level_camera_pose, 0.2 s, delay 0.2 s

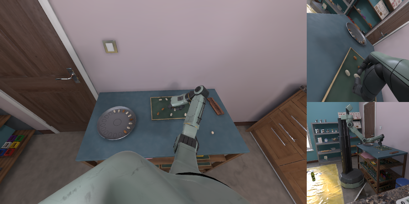R 165 726 541, -3 98 20, -99 -5 9, 0, tips 23 41 129, 24 68 131, 8 53 78, -13 50 70. Base. Camera 1602, 0 76 65, 100 0 0
R541682385497598520401495509000t500500500i500500500m500500500r500500500 B500500500

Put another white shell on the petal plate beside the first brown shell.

R523681377498598520400498501000t500503498i501497498
